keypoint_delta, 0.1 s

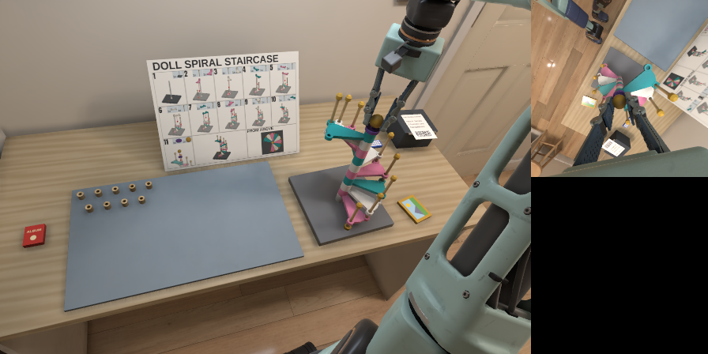R 287 453 555, 0 100 0, -90 0 44, 25. Base. Camera 770, 8 77 63, 99 -10 0

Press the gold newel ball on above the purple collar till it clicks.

R500507500491500505509500496 B500500500
